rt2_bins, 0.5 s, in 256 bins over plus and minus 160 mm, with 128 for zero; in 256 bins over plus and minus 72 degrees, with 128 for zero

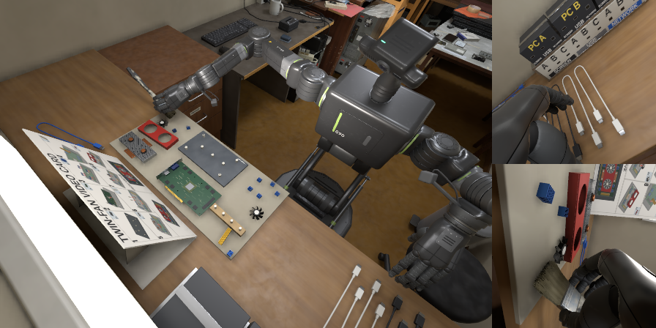R 440 -654 853, 24 -80 -56, 95 31 -3, 32, tips 14 24 124, 20 71 125, 3 70 125, -13 66 122, -28 68 109. L 419 280 958, 0 0 -100, -100 0 0, 96, tips 15 12 123, 21 -106 124, 4 -106 125, -13 -107 122, -28 -104 102. Base. Camera 829 60 1531, -48 -34 -81, -66 75 9

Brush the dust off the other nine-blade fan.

0 131 129 130 128 128 128 209 128 128 128 128 128 128 128 128 128 128 128 128 128 128 128 127 128 128 128 128 128 0 128 128 128 128 128 128 128 128 128 128 128 128 128 128 128 128 128 128
